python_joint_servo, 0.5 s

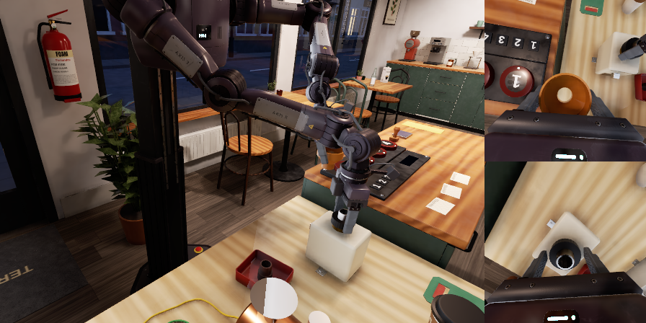R joints 44 -15 -6 35 34 -78 133, 625 -87 148, 0 0 -100, 49 -87 0, 72. L joints 90 36 -120 101 -45 -24 139, 525 130 218, 38 -8 -92, -19 -98 0, 84. Torso joints 936. Base. Camera 680 -749 595, -43 79 -44, 86 50 5
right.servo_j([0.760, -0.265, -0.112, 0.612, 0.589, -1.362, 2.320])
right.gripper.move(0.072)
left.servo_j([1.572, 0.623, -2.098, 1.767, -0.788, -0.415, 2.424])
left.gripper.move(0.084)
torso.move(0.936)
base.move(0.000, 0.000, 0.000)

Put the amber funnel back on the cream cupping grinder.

right.servo_j([0.751, -0.262, -0.133, 0.654, 0.623, -1.399, 2.305])
right.gripper.move(0.080)
left.servo_j([1.573, 0.624, -2.098, 1.769, -0.789, -0.416, 2.425])
left.gripper.move(0.078)
